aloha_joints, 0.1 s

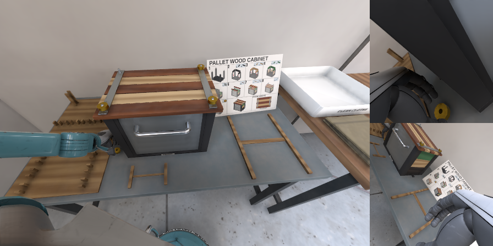R joints 117 94 -79 103 117 -86 -35, 398 -439 344, 0 -1 -100, 65 76 -1, 39, tips 15 20 124, 24 74 125, 6 74 126. L joints 94 94 -129 130 12 -53 98, 362 430 29, 0 0 -100, -91 -43 0, 38, tips 15 -20 124, 24 -73 125, 6 -73 125. Torso joints 238. Base. Head 20 49. Camera 170 27 561, 62 23 -75, 35 -94 0
[1.648, 1.640, -2.245, 2.264, 0.217, -0.920, 1.708, 0.39, 0.015, -0.020, 0.124, 0.024, -0.073, 0.125, 0.006, -0.073, 0.125, 2.038, 1.641, -1.383, 1.805, 2.047, -1.507, -0.606, 0.40, 0.015, 0.020, 0.124, 0.024, 0.074, 0.125, 0.006, 0.074, 0.126, 0.238, 0.000, 0.000, 0.000, 0.353, 0.850]

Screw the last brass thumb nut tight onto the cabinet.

[1.627, 1.607, -2.265, 2.236, 0.174, -0.906, 1.763, 0.39, 0.015, -0.020, 0.124, 0.024, -0.073, 0.125, 0.006, -0.074, 0.125, 2.038, 1.641, -1.383, 1.804, 2.047, -1.507, -0.606, 0.40, 0.015, 0.020, 0.124, 0.024, 0.074, 0.125, 0.006, 0.074, 0.125, 0.238, 0.000, 0.000, 0.000, 0.351, 0.851]
